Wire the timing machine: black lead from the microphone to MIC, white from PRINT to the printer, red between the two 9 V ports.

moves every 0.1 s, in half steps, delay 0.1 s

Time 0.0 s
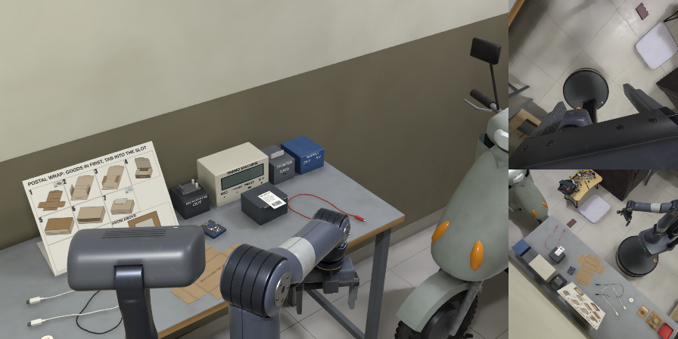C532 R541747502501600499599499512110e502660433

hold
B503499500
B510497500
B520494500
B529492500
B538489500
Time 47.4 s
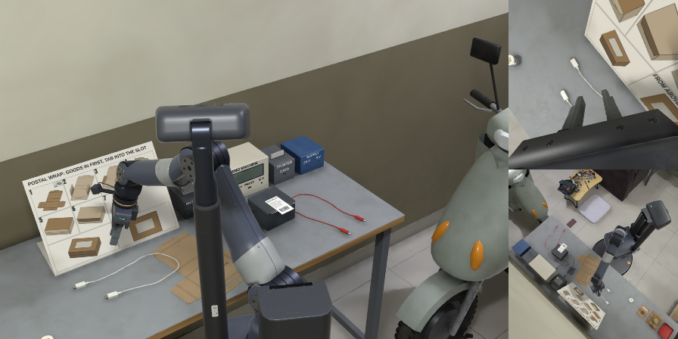C532 R394774600466594493479500598034e471679556

R430536449499478504500
R439548454499478503500
R453556464499480503500
R464560471499484504500
R478546480499488504500
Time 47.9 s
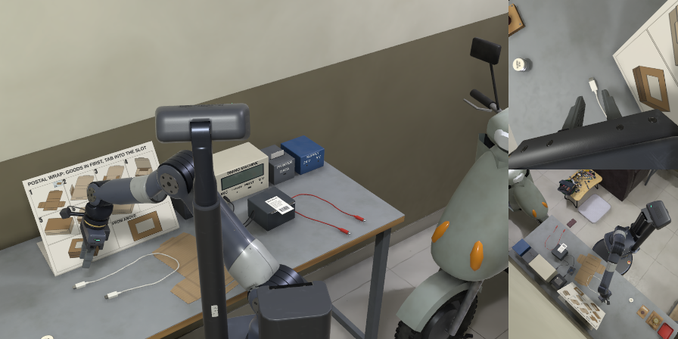C532 R375786587467593485459500591034e457689556

R487526488499492503500
R496510495
R499502498
hold
hold
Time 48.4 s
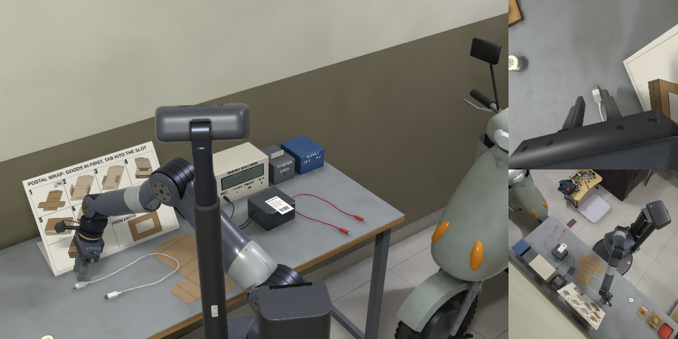C532 R371793584466592482453500588034e453694557

hold
R502504499
R501510502
R501522502
R499530504
R501532502
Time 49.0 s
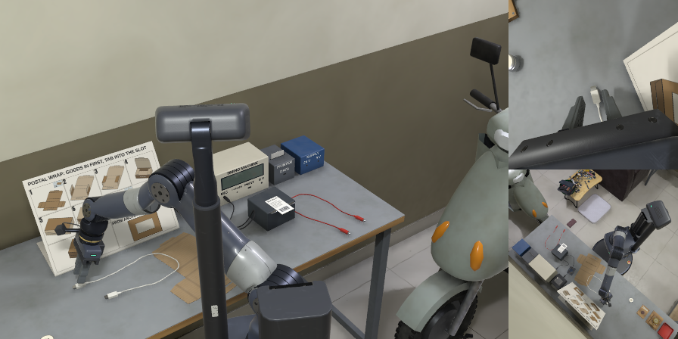C532 R371796585466592482453500588034e452696558

R501528502
R502522499
R502512499
R504506499
hold
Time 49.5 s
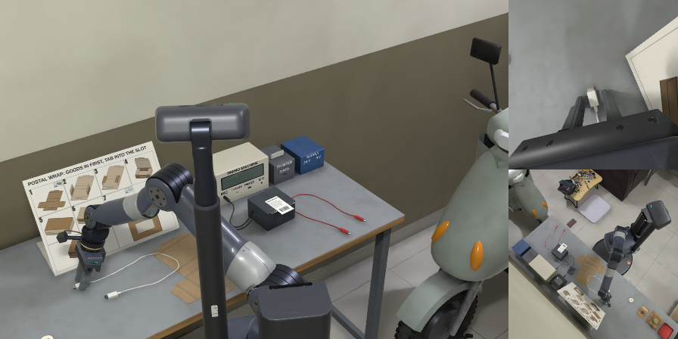C532 R371803585466592482453500588034e449699559

R502498499
R502498499500500500466
R502498499
hold
hold
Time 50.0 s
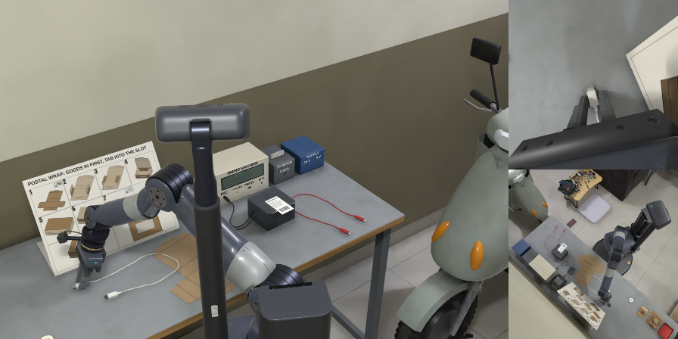C532 R371803585466592482453500588018e449699559

hold
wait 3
R502486499
R504472499
R510450505500508500500
R515434512500516500500
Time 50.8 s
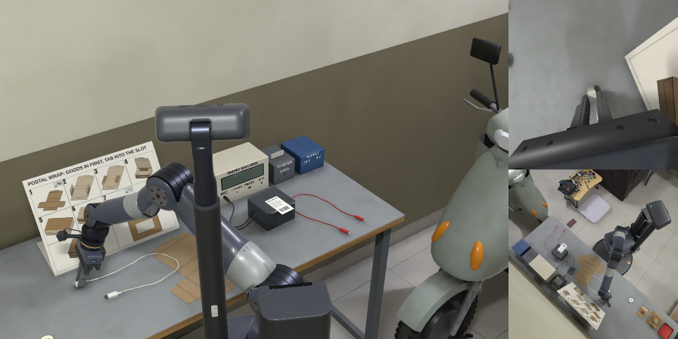C532 R371800585466592482453500588015e450698559

R521420518500524500500
R527416520500528500500
R530410523500532500500
R532406524500534500500
R533402526500536500500
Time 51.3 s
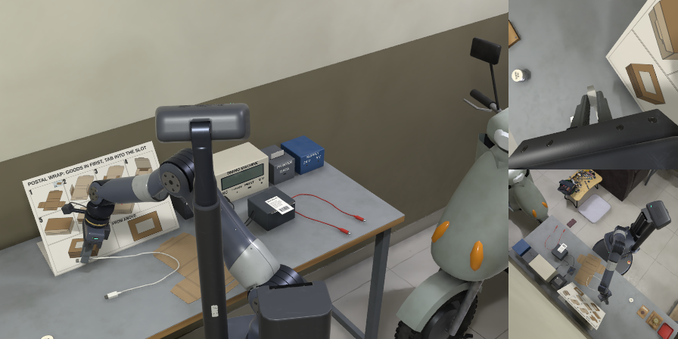C532 R377780590463592490475500597015e461685554

R536404527500536500500
R532412524500534500500
R527424522500528500500
R519444517500520500500
R514466510500512500500
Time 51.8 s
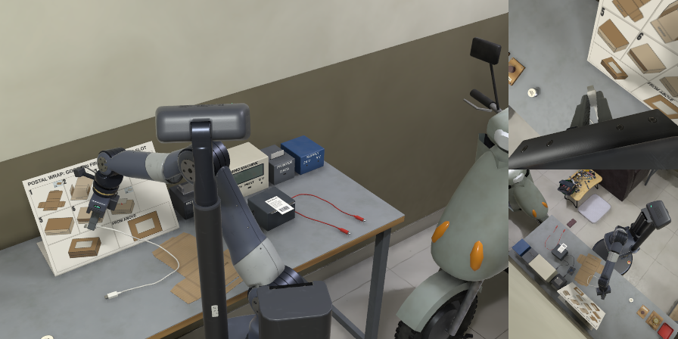C532 R385755597461592503506500600015e473674548

R508484504500506500500
hold
hold
hold
B503495500
B508485500
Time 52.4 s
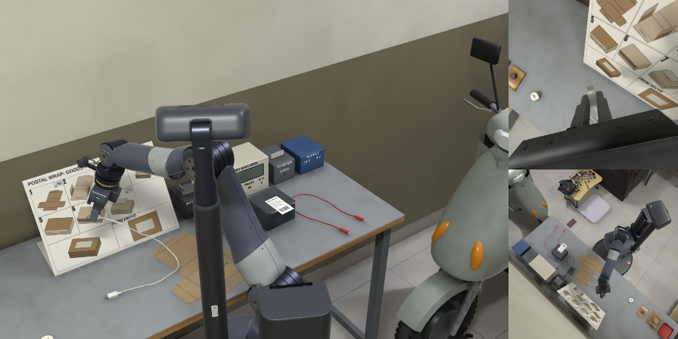C532 R386751599461592505512500599015e475673548

B513474500
B518465501
B523457501
B526450501
B528446500
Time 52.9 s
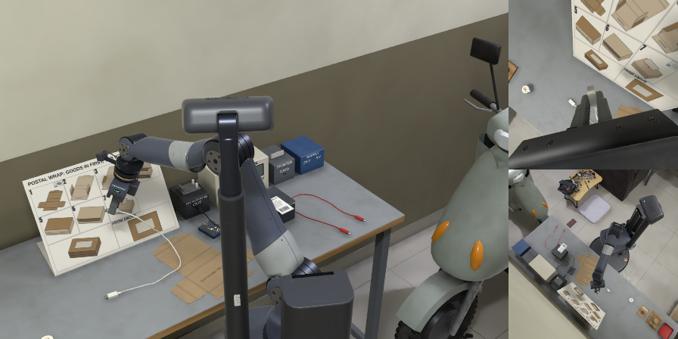C532 R400751608461592505512500599015e489673557

B529443500
B530443501
B529445501
B527448501
B524453500
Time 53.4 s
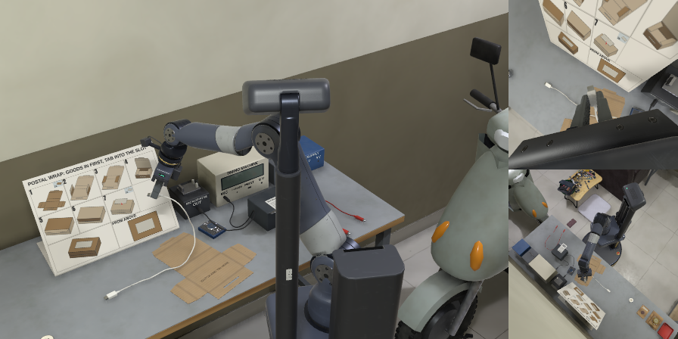C532 R428751627461592505512500599015e517673577

B521460500
B516470500
B511479501
B505490500
hold
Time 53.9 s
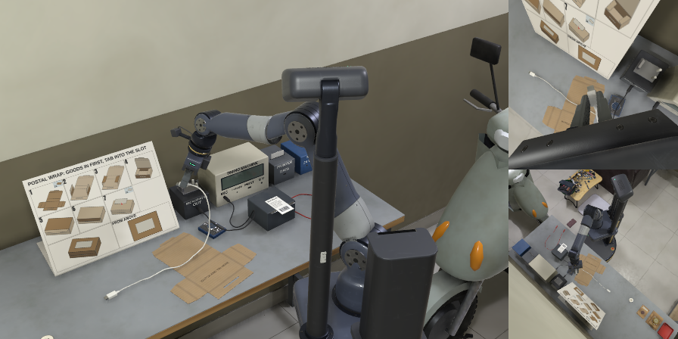C532 R446751640461592505512500599015e535673589

hold
hold
hold
R508498504500502500500
R514500508500506500500
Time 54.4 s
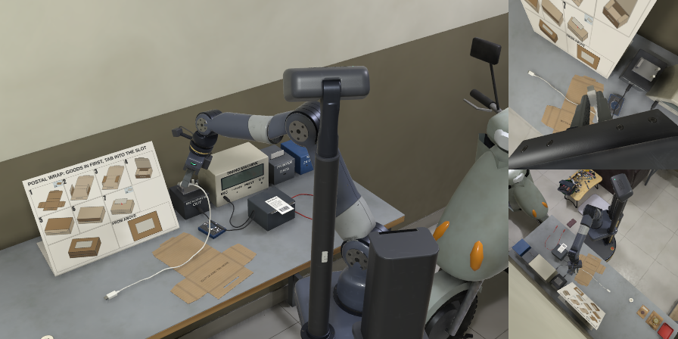C532 R447751640461592505512500599015e535673589

R532506522500512500500
R552510538500520500500
R571512555500530500500
R585516565500536500500
R591518569500538500500
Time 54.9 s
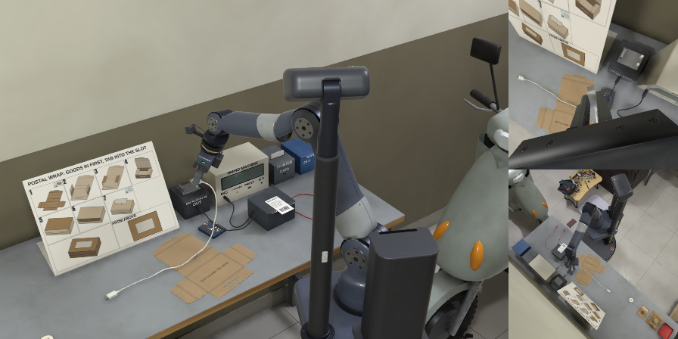C532 R457753648463592510527500596015e540671590

R589518568500538500500
R587518568502536499500
R589518568502536499500
R589520568500536500500
R584522565500534500500
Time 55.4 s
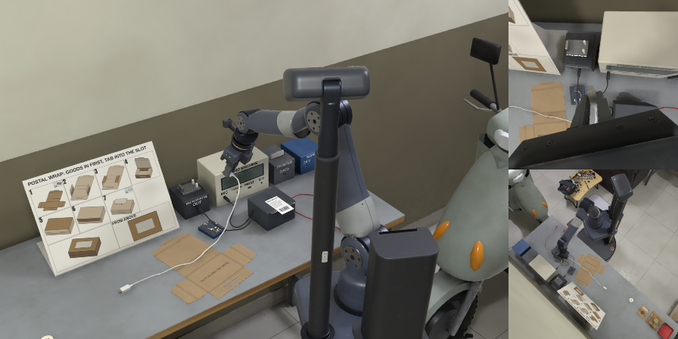C532 R481759667468592523558500581015e548669593

R580528567501532497500
R575532566501530497500
R562538565500526500500
R550548561500520500500
R533556556502512499500
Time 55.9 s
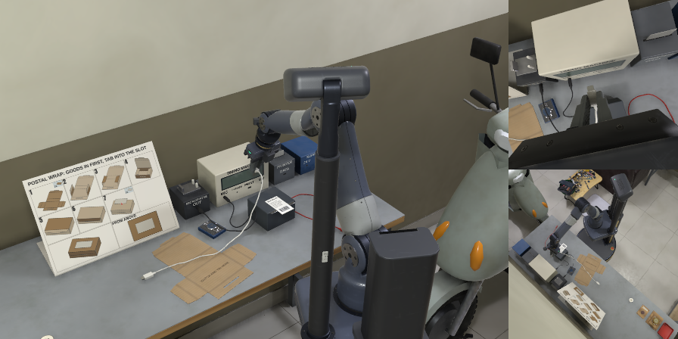C532 R501767685476592531579500561015e552672602

R522558549502508499500
R513544536
R508528521
R503512509
hold
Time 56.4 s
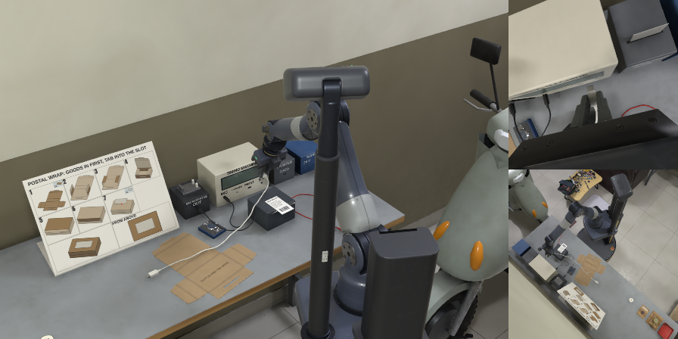C532 R507780696479592533583500556015e550680613

R502498499
hold
hold
R501498497
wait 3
R499502498
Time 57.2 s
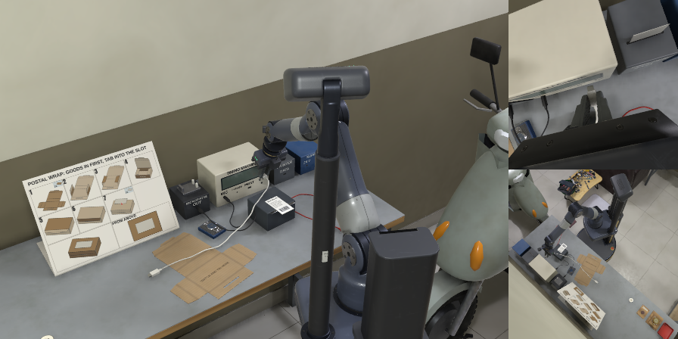C532 R507781697479592533583499556015e550680614

R497508497
R492516496
R489524493
R484530491501500502500
R481534490
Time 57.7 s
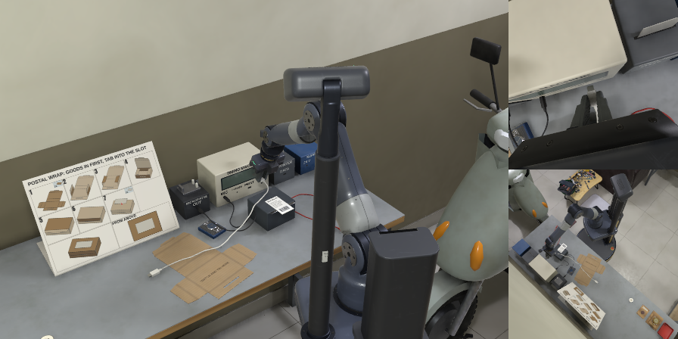C532 R505785696479592533583499556015e548682615

R480536492
R480532492
R485526493
R492518495
R497510497
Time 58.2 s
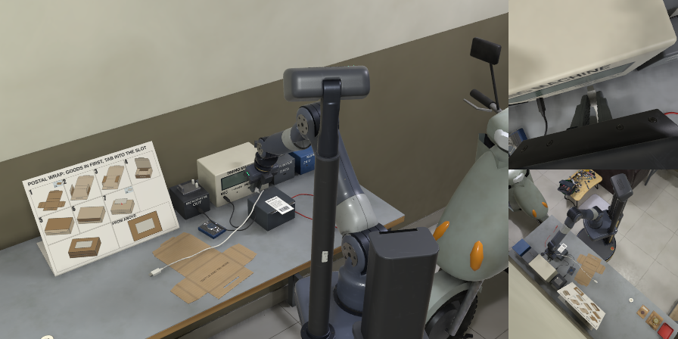C532 R500794694478592533583500556015e544686618

R499504496
R499500498500502500500
hold
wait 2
R502498499
R501498502
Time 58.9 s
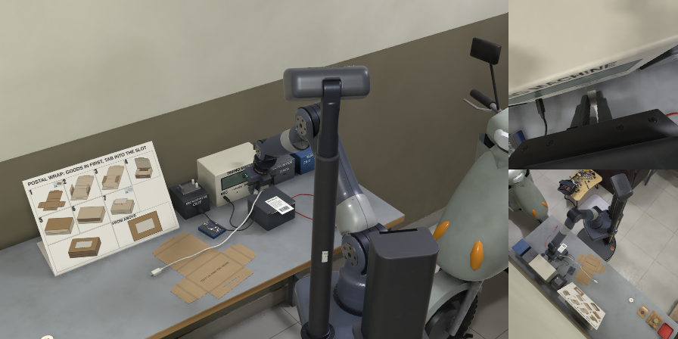C532 R499795694478592533583500555015e543687618

R499498504
R498498505
R499498503
R499498503
hold
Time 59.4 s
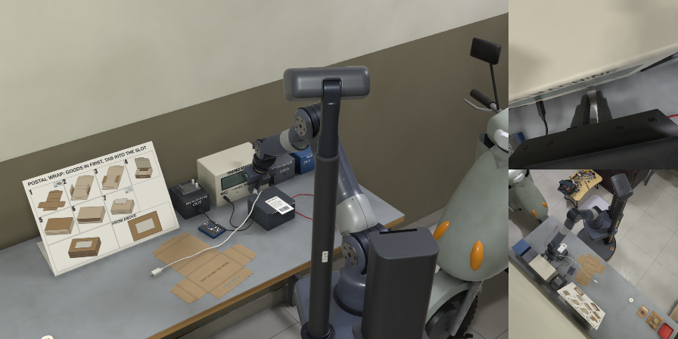C532 R498795695478592533583500555015e542687619

hold
hold
R498498505
R495498510
R492498514
R492498514
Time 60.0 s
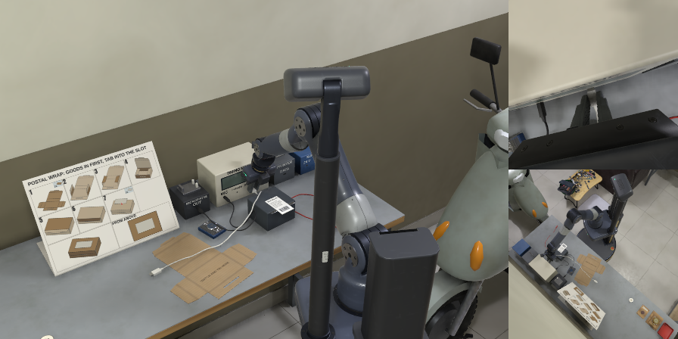C532 R497795696479592532583500555015e542688619

R494498513
hold
hold
R501498502
R505498496
hold
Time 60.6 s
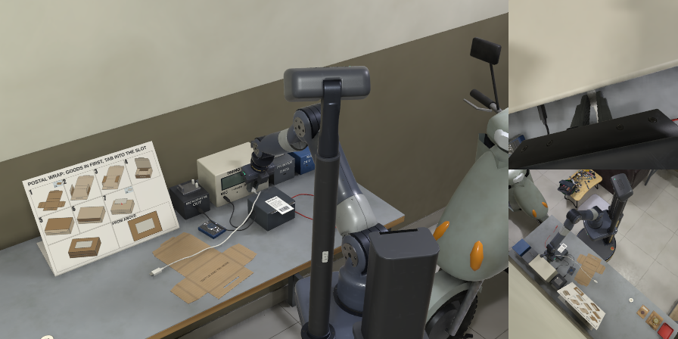C532 R497795697479592532583500555015e542689620

R505498496
hold
hold
R504498499500500500517
hold
hold
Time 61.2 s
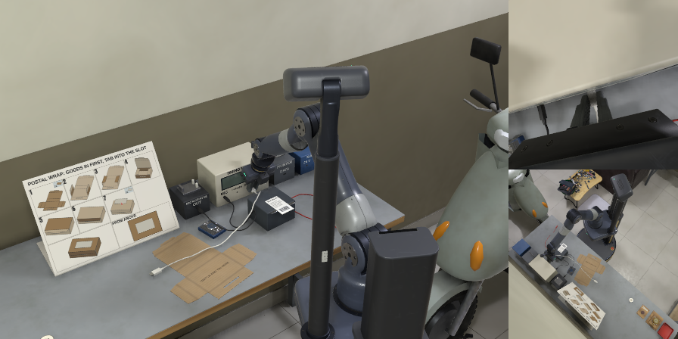C532 R497795697478592533583500555019e542688619

hold
hold
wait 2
R504494499
R505486496500500500505
R507466491
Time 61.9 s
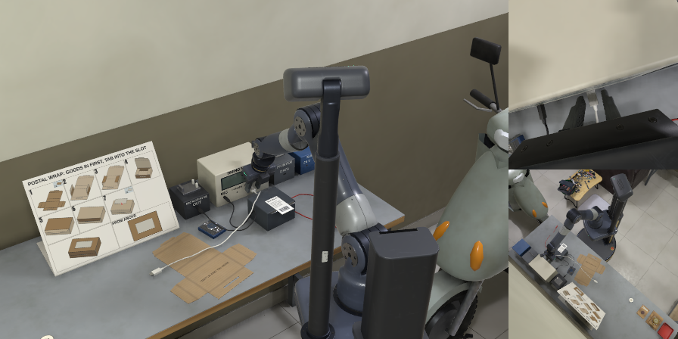C532 R497795697478592533583500555032e542688619

R509444484501498502500
R507424474501490502497
R503414461500480500500
R490422444500472500500
R475438432500466500500
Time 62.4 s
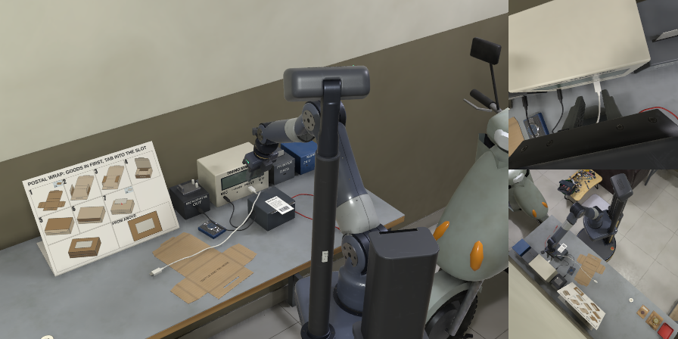C532 R498777690474592531577500564034e547679611

R461462427500464500500
R448478423500464500500
R442490423500464500500
R439494422497464499500
R437498421497464499500
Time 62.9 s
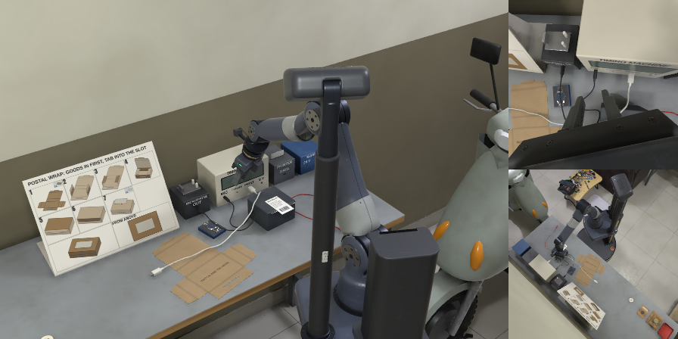C532 R485770670466592521552500586034e548672599

R434502420500464500500
R434504418501464502500
R434504420498464501500
R434504420498464501500
R434504420500462500500
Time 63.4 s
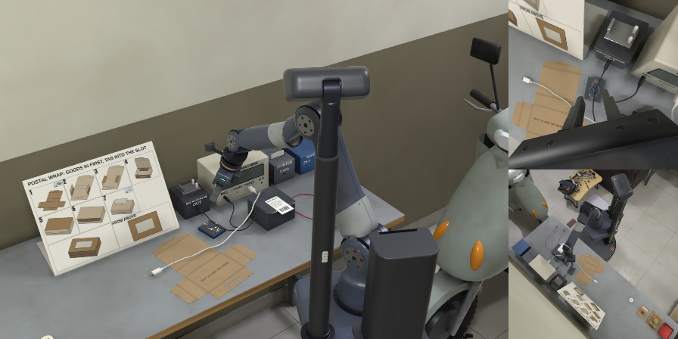C532 R466771648462592508520500598034e541672594

R434502420500462500500
R434502420498464501500
R437506421499464503500
R439508422501464502500
R441510426500466500500
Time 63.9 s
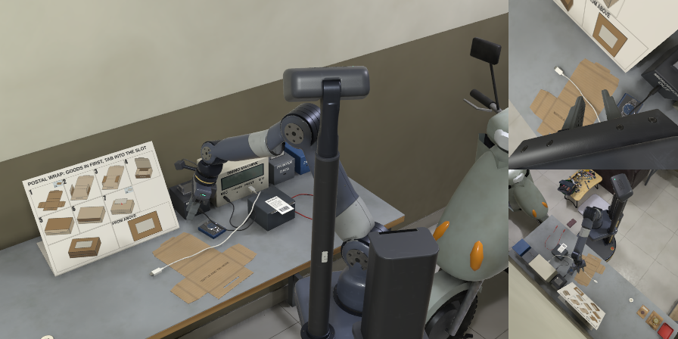C532 R448773627462592494485500599034e532675590

R443514427500466500500
R449520431498466501500
R452526434498468501500
R457538441500470500500
R464548449501470502500
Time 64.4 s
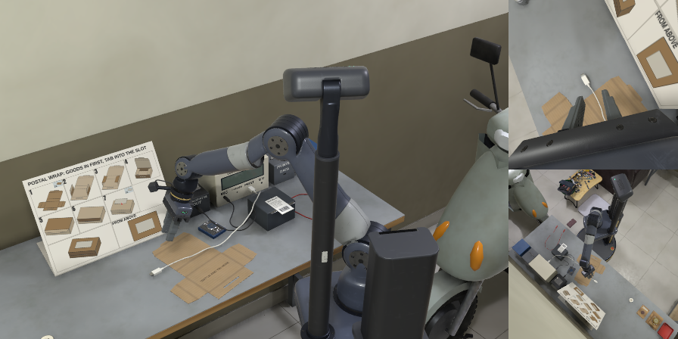C532 R433779608466592483456501590034e521682587

R472556457501472502500
R478556463500476500500
R485542476500484500500
R493526486499490503500
R498510494
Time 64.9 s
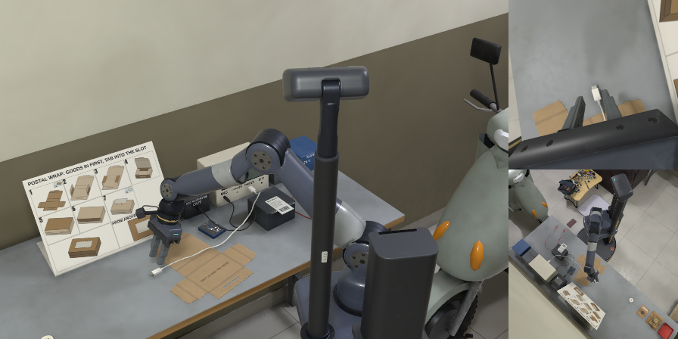C532 R426792599470592476437500578034e510691587

R501502497
R502498499500500500500
hold
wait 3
R503504501
R501512502
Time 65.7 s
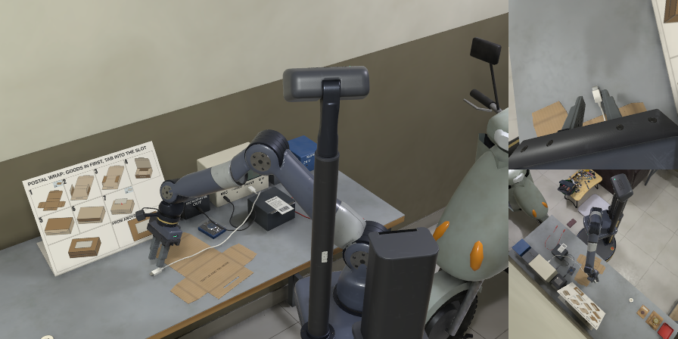C532 R426793598470592475436500577034e509692587

R501522502
R499530504502498499500
R501532504
R501528502
R502520499
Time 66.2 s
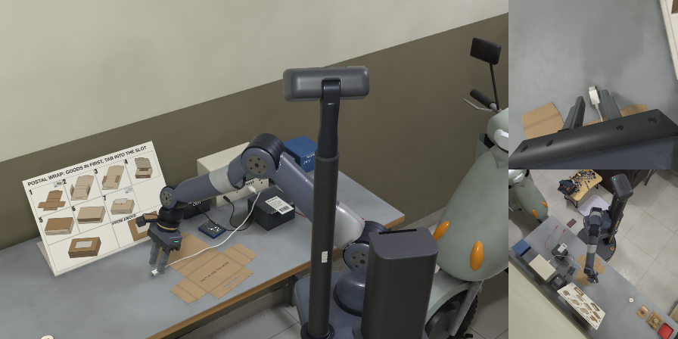C532 R425800599471592475436500577034e507696588

R502514499
hold
hold
R502498499500500500466
hold
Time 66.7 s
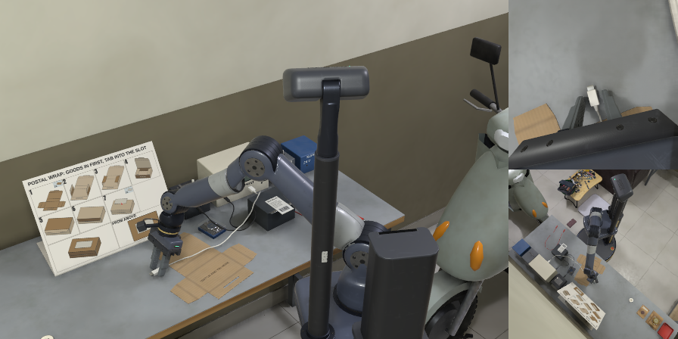C532 R425803599471592476436500577034e505697588

hold
hold
hold
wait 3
R502494499
R504486501
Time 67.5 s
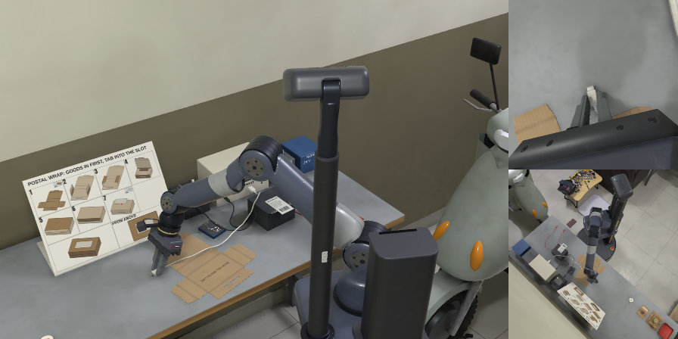C532 R425803599471592476436500577015e505697588

R508466504500504500500
R514448510500508500500
R524434519500514500500
R531426527500518500500
R537422531500522500500
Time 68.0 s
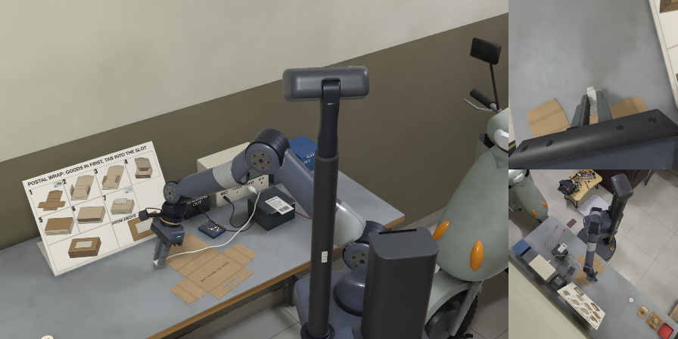C532 R427795601470592477439500579015e511691588

R543418535500524500500
R546416538500526500500
R549416542500528500500
R555420546499530498500
R562428552499532498500
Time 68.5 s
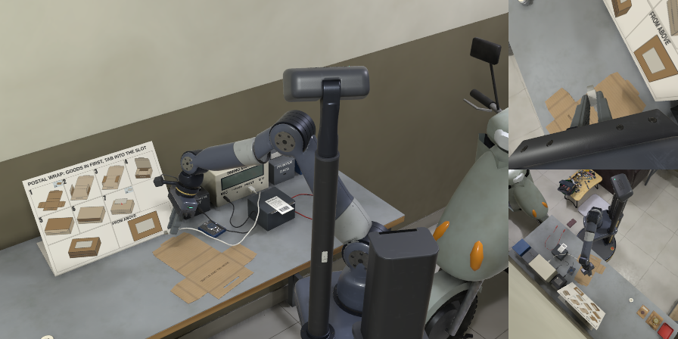C532 R439771611464592485461500592015e527677586

R566438559500532500500
R573450560500532500500
R577466565500532500500
R583476570500532500500
R583490570500530500500
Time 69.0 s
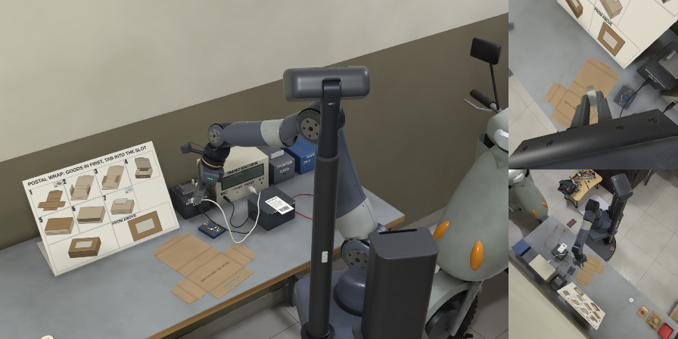C532 R456756625462592495488500599015e544668584

R583498570502530499500
R583506570501530497500
R586510571500530500500
R586510571500528500500
R586510571500528500500
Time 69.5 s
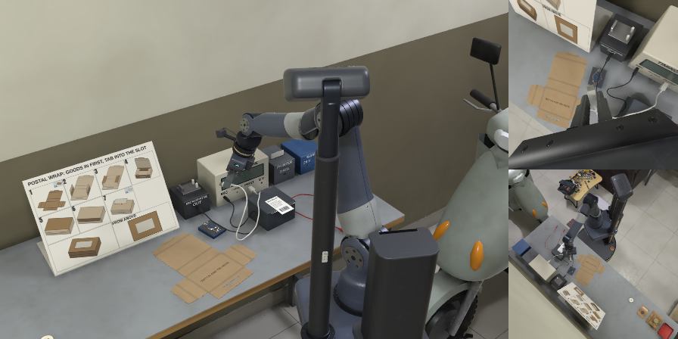C532 R481756647462592507520500598015e554665585

R585512569502530499500
R585514569502530499500
R585512569500528500500
R586512571499528498500
R584512572501528497500
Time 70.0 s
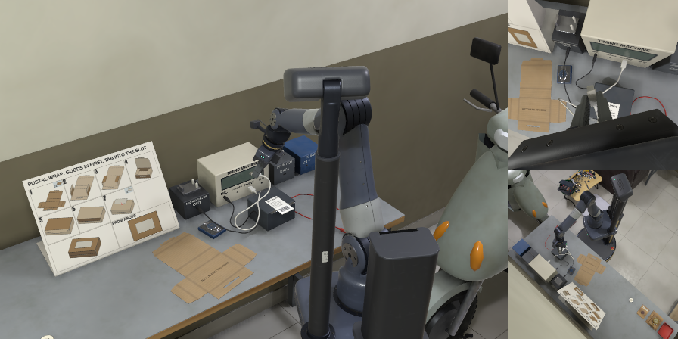C532 R504759666465592517545501589015e559665589

R581514570502528499500
R577520570500528500500
R571524572500526500500
R563530573502524499500
R557534573502522499500
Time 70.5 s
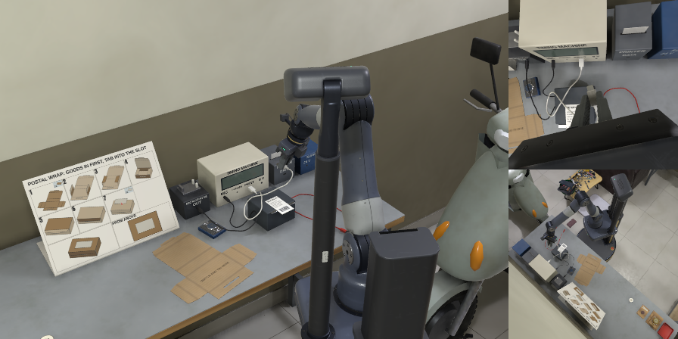C532 R525764685470592525566501575015e563669599

R545540571502520499500
R534546569502518499500
R525552568500514500500
R517554564500512500500
R513552559502512499500
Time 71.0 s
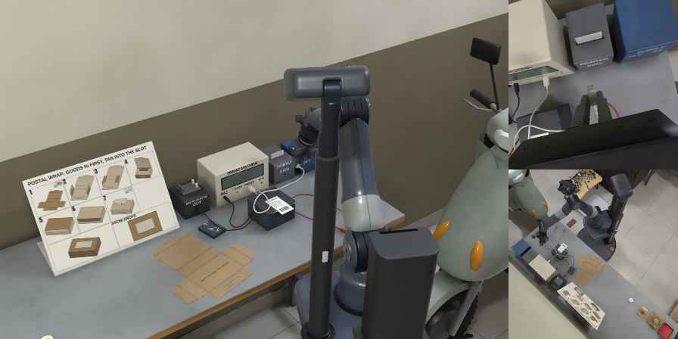C532 R536776705476592530578500562015e564678616

R510548556502510499500
R507538542502508499500
R506524528
R504508511501502502500
hold
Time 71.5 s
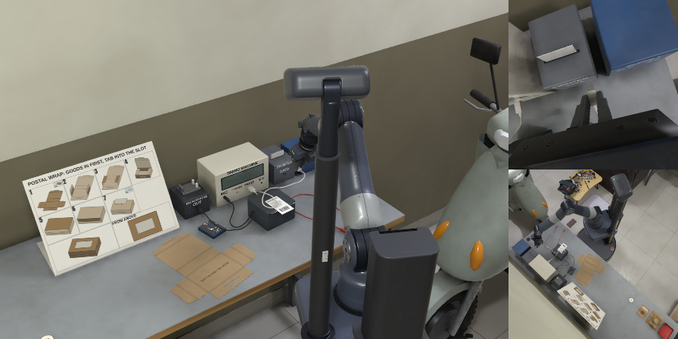C532 R539788718479592532583500556015e563689628

hold
hold
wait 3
R497502497
R493508494502500499500
R485516488
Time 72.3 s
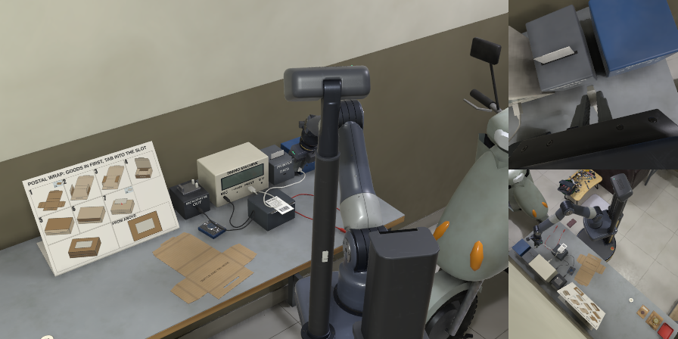C532 R539789718478592532583501555015e563690628

R477520485
R472524482
R473522484
R482514492
R489506500
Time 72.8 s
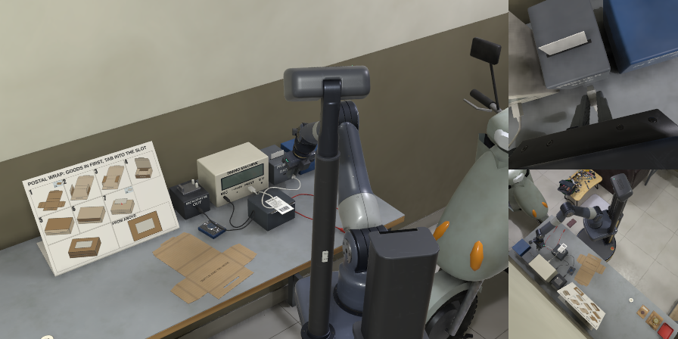C532 R532795715478592533583500555015e559691629

R493500505
R496498506
R498498505
R498498505
hold
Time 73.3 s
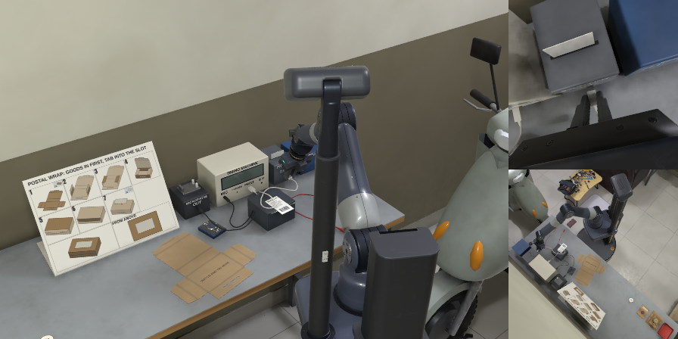C532 R530795716478592533583500555015e558692630

hold
hold
R498498505
R495498508
R491498512
R492498514
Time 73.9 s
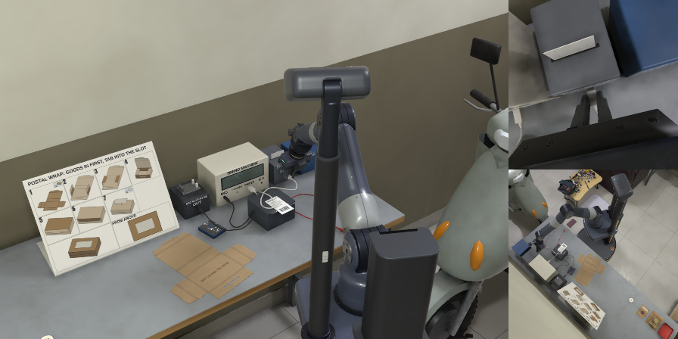C532 R530795717479592532583500555015e558693630

R493498511
hold
hold
R501498502
R503498497
hold
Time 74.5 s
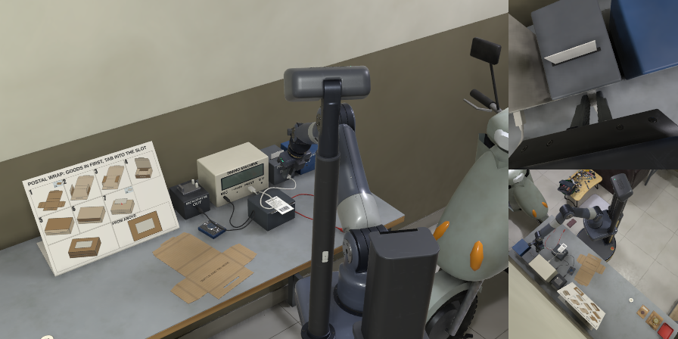C532 R529795718479592533583500555015e558694631

R503498497
hold
hold
R501498497500500500517
hold
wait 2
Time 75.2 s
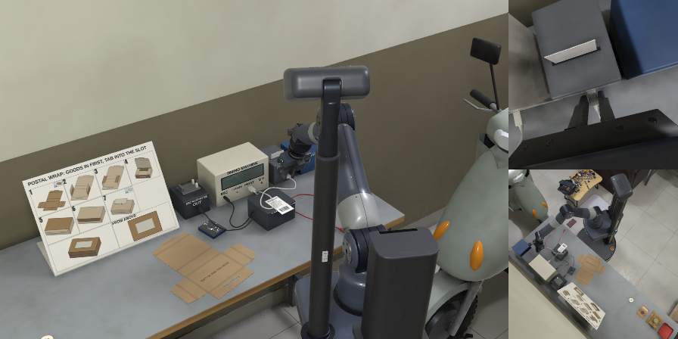C532 R529795718478592533583500555020e558693630

hold
hold
R502498499
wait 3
R501492497
R505484496500502500503
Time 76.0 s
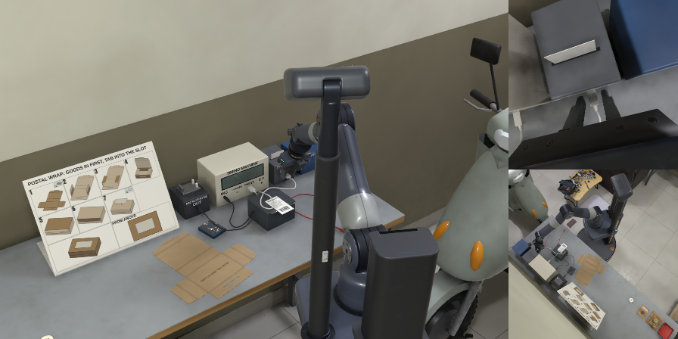C532 R529795718478592533583500555032e558693630

R510466488500510500500
R517450477500518500497
R526438465500534500500
R533436456500548500500
R537444450500556500500
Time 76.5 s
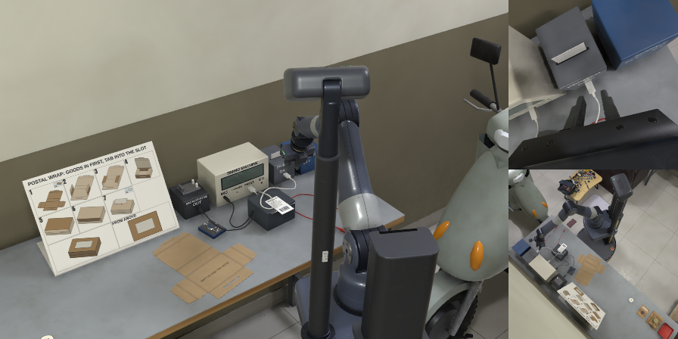C532 R533784712485592537593500538030e559685623

R538458448498558501500
R540470447497560499500
R539478445497560499500
R539484443500560500500
R539490443500562500500
